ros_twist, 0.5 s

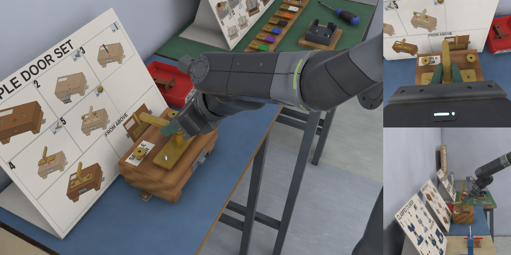R 550 176 118, 51 46 -73, 67 -74 1, 20. Base. Camera -51 343 688, 69 -25 -68, -34 -94 0

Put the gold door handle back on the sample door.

twist: {linear: {x: 0.002, y: 0.000, z: -0.017}, angular: {x: 0.00, y: 0.00, z: 0.00}}
gripper: {position: 0.000}
cmd_vel: {linear: {x: 0.000, y: 0.000}, angular: {z: 0.000}}
